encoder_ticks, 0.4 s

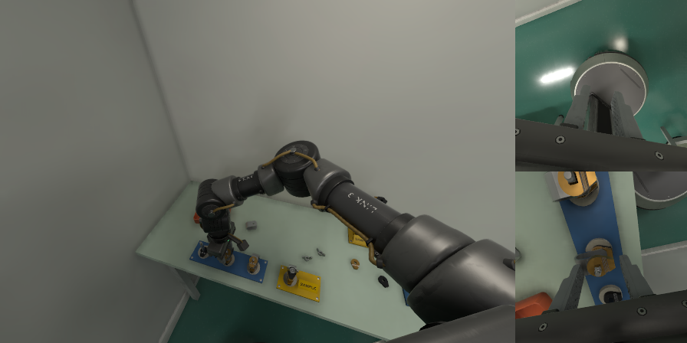R joints 81 -8 -114 78 -67 -4 116, 463 28 79, 0 -1 -100, -87 48 0, 49. L joints -33 16 -17 135 20 -100 -147, 190 260 18, 0 0 -100, 50 -87 0, 30. Torso joints 826. Base. Camera 132 -17 749, 73 -15 -67, -21 -98 0
2966,1958,755,2934,1284,1998,3367,49,1678,2226,1855,3583,2280,911,371,30,826,0,0,2048

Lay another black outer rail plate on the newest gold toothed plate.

3009,2059,782,3100,1257,1982,3488,44,1680,2230,1852,3588,2274,904,381,30,824,0,0,2048
